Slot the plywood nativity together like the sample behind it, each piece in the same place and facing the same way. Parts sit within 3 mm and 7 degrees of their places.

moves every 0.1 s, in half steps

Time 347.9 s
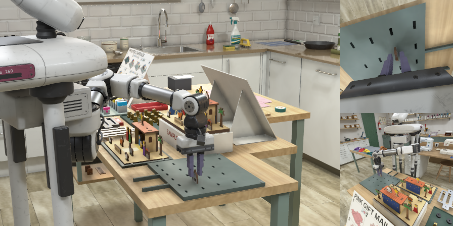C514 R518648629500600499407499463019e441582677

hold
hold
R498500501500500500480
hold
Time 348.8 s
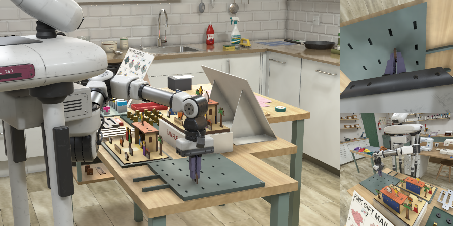C514 R518649629500600499407499463005e440582677

R500482500
R498468505
R489458526
R476456548
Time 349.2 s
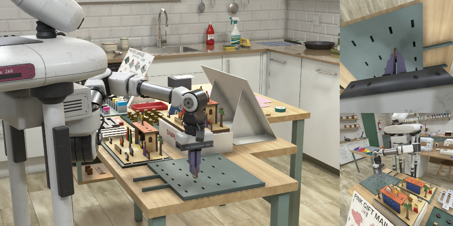C514 R517643631500600499407500463005e438580676

R464462572
R457470586
R454476589
R454476589
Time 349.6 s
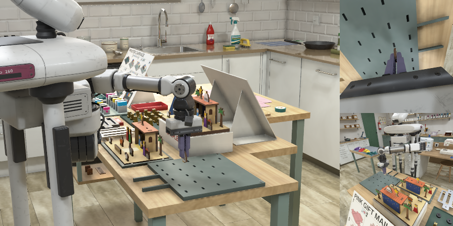C514 R508636648500600499407500463005e422580676

R455476591
R455476591
R455476591
R455476591
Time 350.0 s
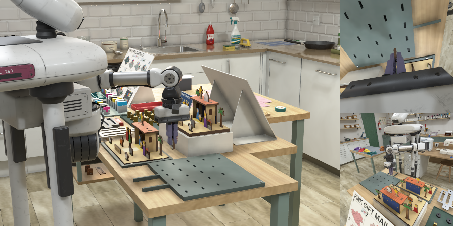C514 R499631667500600499407500463005e409582673

R454474589
R454474589
R455474591
R455476591
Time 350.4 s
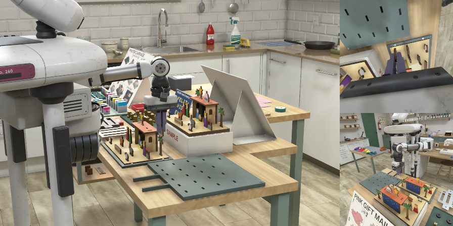C514 R490626686501600499407500463005e401582671

R455476591
R454478589
R458488584
R464502571
